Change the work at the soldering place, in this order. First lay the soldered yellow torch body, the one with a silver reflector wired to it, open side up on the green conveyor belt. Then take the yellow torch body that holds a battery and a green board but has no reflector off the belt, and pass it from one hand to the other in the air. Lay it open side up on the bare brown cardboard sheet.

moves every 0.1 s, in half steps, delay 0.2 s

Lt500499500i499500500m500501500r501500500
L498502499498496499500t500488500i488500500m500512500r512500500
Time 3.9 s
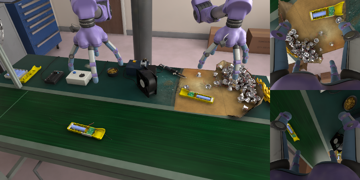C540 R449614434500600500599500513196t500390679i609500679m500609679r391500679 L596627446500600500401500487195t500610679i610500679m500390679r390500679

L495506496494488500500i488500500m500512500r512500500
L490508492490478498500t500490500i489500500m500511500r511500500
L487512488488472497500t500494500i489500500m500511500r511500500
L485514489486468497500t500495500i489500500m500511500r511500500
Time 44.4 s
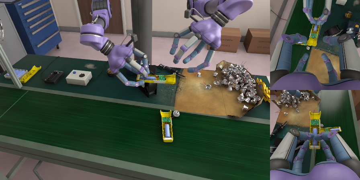C540 R503621420574567493444555438028t500481673i511500669m508529675r469492675 L539604420440580497442459571083t500551679i551500679m500448679r449500679

R526486511500490500500 L472518506
R517490507500494500500 L484510502
L493504501
hold
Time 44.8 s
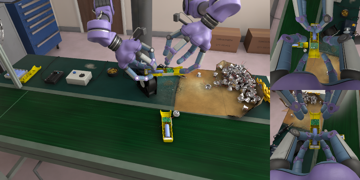C540 R511617423574567500450555433028t500481673i511500669m508529675r469492675 L533607423443582502444460572083t500551679i551500679m500448679r449500679

hold
hold
hold
L498508499503500508500
L494516498505500513500
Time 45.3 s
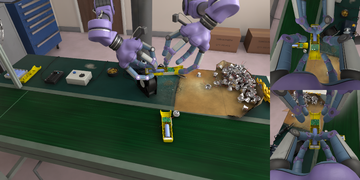C540 R511616423574567501451555433028t500481673i511500669m508529675r469492675 L532607423443582502444459573083t500551679i551500679m500448679r449500679

L493522497505500513500
L490522498503500508500t500496500i496500500m500504500r504500500
L496516500
L502510501501498503500t500494500i495500500m500504500r506500500
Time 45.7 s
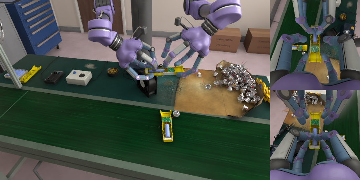C540 R511616423574567501451555433028t500481673i511500669m508529675r469492675 L531611423437577505448453571083t500551679i551500679m500448679r449500679

L504506500t500495500i495500500m500504500r506500500
L506506500500500500500t500494500i495500500m500510500r506500500
L506504500t500494500i495500500m500505500r506500500
L506504500t500489500i490500500m500509500r511500500
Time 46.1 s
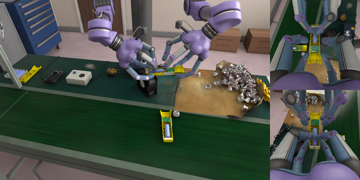C540 R511616423574567501451555433028t500481673i511500669m508529675r469492675 L531613423436576505448452570070t500544679i545500679m500454679r455500679

L506506500t500487500i488500500m500499500r502500500
L506508500t500494500i488500500m499499500r499500499
L504506500t500495500i495500500
Li495500500
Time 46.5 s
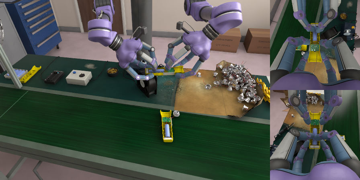C540 R511616423574567501451555433028t500481673i511500669m508529675r469492675 L532614423436577505448452571053t500531679i535500679m501459679r461501680

L500500500t500495498i496500498m500506498r508500498
Lt500499500i497500500m500505500r504500500
Lm500511500r511500500
Lm500510501r509499501
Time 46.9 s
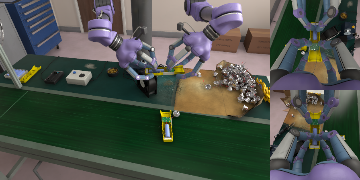C540 R511616423574567501451555433028t500481673i511500669m508529675r469492675 L533615423436577505448452571047t500527678i528500678m500460678r462501678

Lt500497498i496500498m500503498r503499498
Lt500491496i488500494m500507495r508500495
Lt500501500i500499500m500506500r505500500
hold
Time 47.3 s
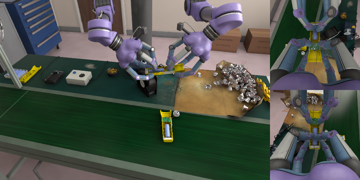C540 R511616423574567501451556433028t500481673i511500669m508529675r469492675 L533614423436577505448452571039t500526678i527501678m500467678r468500678

Lt500505502i505498503m500506502r504499502
Li504498502
Li504498502m500506499r503500500
Li505498502m500506498r503500499
Li505497502r502500499
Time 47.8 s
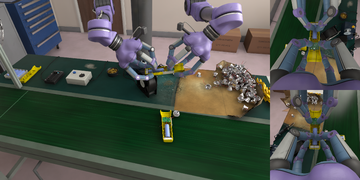C540 R511616423574567501451556433028t500481673i511500669m508529675r470492675 L533615423436577505448452571037t500528679i526501678m500470681r472500680

Lm499506497
Lr501500499
Li505496502m499506497
Lm499506496r501500499
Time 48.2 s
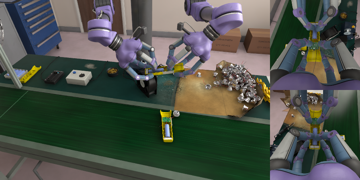C540 R511616423574567501451556433029t500481673i511500669m508529675r470492675 L533615423436577505448452571037t500528679i527501678m501471681r473500680

hold
Li506495502r500499499
hold
hold
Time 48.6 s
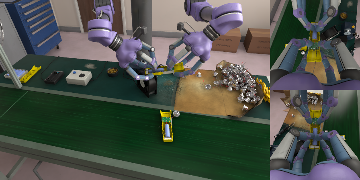C540 R511616423574567501451556433029t500481673i511500669m508530675r470492675 L533614423436577505448452571037t500528679i527501679m500471679r473500679

hold
Li506495502m498507496r499500500
Li506494502
hold
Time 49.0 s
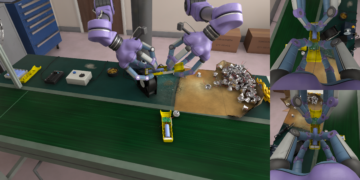C540 R511616423574567501451556433029t500481673i511500669m508530676r470492675 L533614423436577505448452571037t500528679i527501678m500471679r473499678

Li507494503m499507497
hold
Li507494503m499508497
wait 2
Li507493503
hold
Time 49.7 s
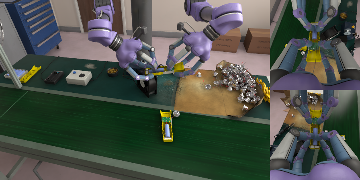C540 R511616423574567501451556433029t500481673i511500669m508530676r471492674 L533614423436577505448452571037t500528679i527501678m500471679r472499678

hold
Li508493503m499509496
hold
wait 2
Lm499510496
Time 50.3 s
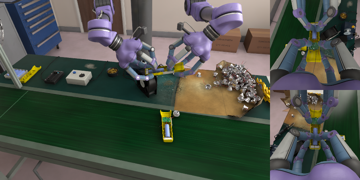C540 R511616423574567501451556433030t500481673i511500669m508530676r471492674 L533614423436577505448452571037t500528679i527501679m500471679r472499678

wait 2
Lt500500501
hold
Li508492503m498510496
hold
Li508492504
hold
Lt500500499
Rr511508496 Lm499511496
Lm499511495
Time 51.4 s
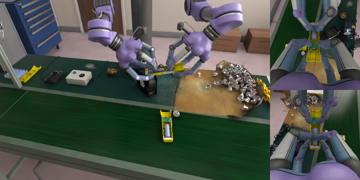C540 R511616423574567501451556433030t500481673i511500669m508531676r471492674 L533614423436576505449452571037t500528680i527500679m500471679r472499678

Li509492502
hold
Lm498511495
hold
hold
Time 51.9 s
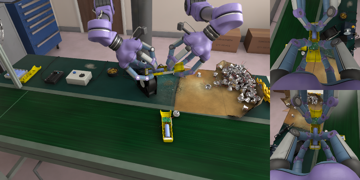C540 R511616423574567501451556433030t500481673i511500669m508531676r471492674 L533615423436577505448452571036t500528679i528500679m500472679r472499678

hold
Lm499511495
hold
Lm499511494
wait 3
Lm499511495
hold
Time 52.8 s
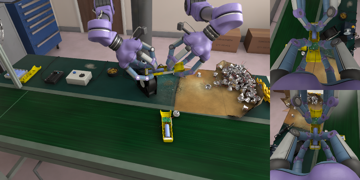C540 R511616423574567501451556433030t500481673i511500669m508531676r471492674 L533614423436576505449452571036t500528679i528500679m500472679r472499678

Li508491503
hold
Lt500501500i509491502m499510495r498501500
Lt500515500i523491501m499496496r486501500
Lt500522500i534492501m499486497r479500501
L498500499t500520500i535492500m498483497
Lt500508500i510503499m499483499
L498498499501500498500i494507499m500489502
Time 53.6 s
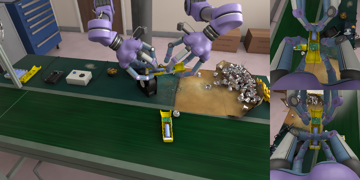C540 R511616423575567501451556433030t500481673i512500669m508530676r472491674 L533615423436577505448452571061t500545679i551493680m499464676r458500679

L496496498502500496500i489507500m501495503
L493494497504500495500t500499500i492504500m501499503
L488492497507502494500
L486492497508502490500
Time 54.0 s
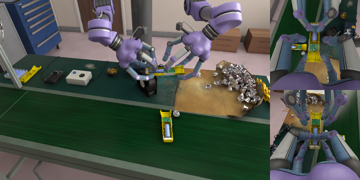C540 R511616423574567501451555433029t500481673i512500669m508530676r471491675 L532614423437578506447452570079t500549679i551499679m499451678r451500679

L485488494506502490500
R500500500 L487490495506502490500
L489492495506502491500
L492494499
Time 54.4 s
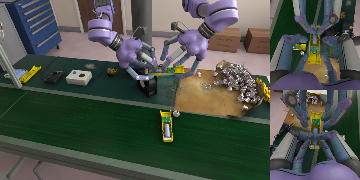C540 R511616423574567501451555433029t500481673i512500669m508530676r471491675 L530612422442581511445452569078t500549679i549500679m500451679r451500679

hold
hold
hold
hold
L506504500498500510500
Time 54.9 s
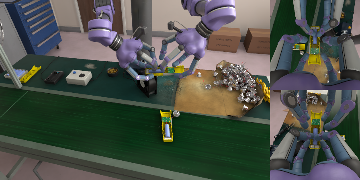C540 R511616423574567501451555433029t500481673i512500669m508530676r471491675 L528611422445582513444452568078t500549679i549500679m500451679r451500679

L511508500497500523500r502500499
L513510499497500523500t500495499i494500499m500506499r508500498
L507508499497500518500t500497500i497500500m500503500r503500500
Lt500494499i492500498m500508498r508500498
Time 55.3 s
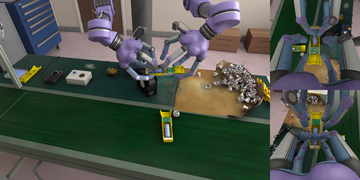C540 R511616423574567501451555433029t500481673i512500669m508530676r471491675 L530612422437577512449448569077t500549679i548500679m500452679r452500679

L502502501t500501500i500500501m500499500r499500500
Lt500501501m500499501r498500501
Lt500497501i497500501m500502502r502500502
Li495500500m500503501r503500501
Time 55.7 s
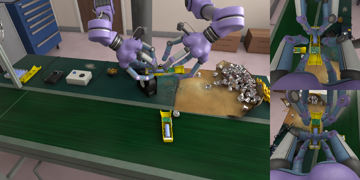C540 R511616423574567501451555433029t500481673i512500669m508530676r471491675 L530613421433573511452446569069t500545678i543500678m500456678r457500678

Lt500494500m500505500r505500500
Lt500497499i496500499m500504499r505500499
Lt500494498i491500497m500510497r510500497
Lt500490496i485500494m500516494r516500494
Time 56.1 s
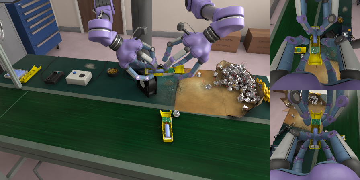C540 R511616423574567501451555433030t500481673i512500669m508530676r471491675 L530613421433573511452446569062t500540679i540500679m500458679r459500679

L502502501t500487495i481500492m500521491r521499491
L502504501t500491496
L502506501i493500497
Rr511509495 Li499500499
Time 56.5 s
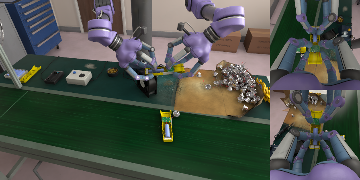C540 R511616423574567501451555433029t500481673i512500669m508530676r471491675 L531613421433573511452446569043t500528674i523500672m505466676r467505676

hold
Lr512494494
hold
hold
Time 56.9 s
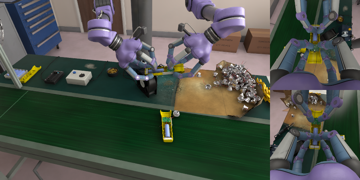C540 R511616423574567501451555433029t500481673i512500669m508530676r471491675 L531614421433574511452446569038t500526673i520500670m506468675r470506675

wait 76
R503496499m493486494r511507495 L498500499
R503494499t500496501i505500503m493489496r508507497 L500500500500500500500
R506488500t500484504i520500507m493503500r495507501 Lr511493495
R513484501t500483506i524500509m496506503r493508504
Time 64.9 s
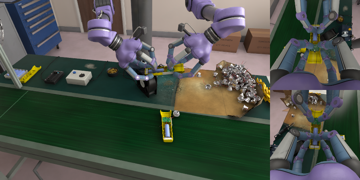C540 R511616423574567501451555433029t500481673i512500669m508530676r471491675 L531614421433574511452446569038t500526673i520500670m506468675r470507675

R513484499t500474505i532500507m496519503r480507504 L498500499
R511488500m495519501r480505502 Lm493512495
R502492501r484504501
R494492500i506500500m498505500r495502500
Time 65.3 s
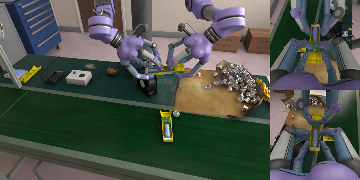C540 R513613423574567501451555433058t500462678i535500678m503539679r461497678 L531614421433574511452446569037t500526673i520500670m507469675r471507675

R478480500m500499501r501501500
R462462502r503500500 L502502501
R439448506m501498500 L515512500500498500500
R423440508 L532526500500494500500
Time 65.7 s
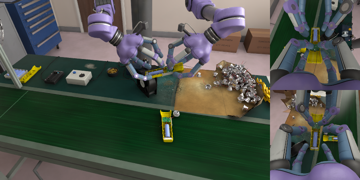C540 R511610423574567501451556433083t500450679i550500679m499552679r448500679 L531614421433574511452446569037t500526673i520500670m507469675r471507675

R415442508 L551540501499492502500
R415446508 L564550502497490501500
R429458505 L575556502496490498500
R449470503 L578560504496488498500
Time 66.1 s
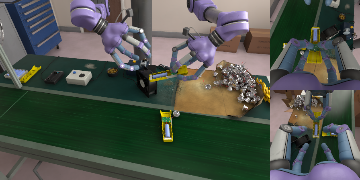C540 R497599425574567500451555433081t500450679i550500679m500550679r450500679 L537619421433573509450446568037t500526673i520500670m507469675r471507675

R473486502 L580560505496486500500
L582562505496486500500
L582560505494486500500
L582558505494486500500
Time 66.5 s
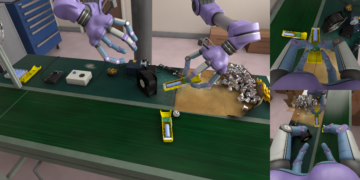C540 R485592426574567500451555433081t500450679i550500679m500550679r450500679 L554631422432574501444448564037t500526673i520500670m507469675r471507675

L579556508494486498500
L572552508494486498500
L558546506496490498500
L539540505497492497500
